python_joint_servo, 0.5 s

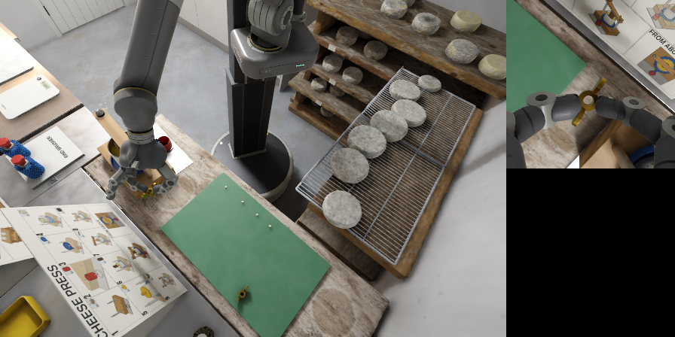R joints 55 34 0 106 27 23 21, 470 -496 180, 38 -21 -90, -37 -93 6, 13, tips 0 -22 157, 30 97 175, 0 15 160, -30 103 174. Torso joints 906. Base. Camera 827 -331 856, -44 19 -88, 31 95 5
arm.servo_j([0.965, 0.592, 0.004, 1.844, 0.473, 0.407, 0.368])
arm.gripper.move(0.013)
arm.move_thumb(0.000, -0.022, 0.157)
arm.move_index(0.030, 0.097, 0.175)
arm.move_middle(0.000, 0.015, 0.160)
arm.move_ring(-0.030, 0.103, 0.174)
torso.move(0.906)
base.move(0.000, 0.000, 0.000)

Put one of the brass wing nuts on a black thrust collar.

arm.servo_j([1.142, 0.425, 0.009, 1.915, 0.414, 0.597, 0.154])
arm.gripper.move(0.000)
arm.move_thumb(0.000, -0.015, 0.154)
arm.move_index(0.030, 0.096, 0.176)
arm.move_middle(0.000, 0.004, 0.155)
arm.move_ring(-0.030, 0.108, 0.170)
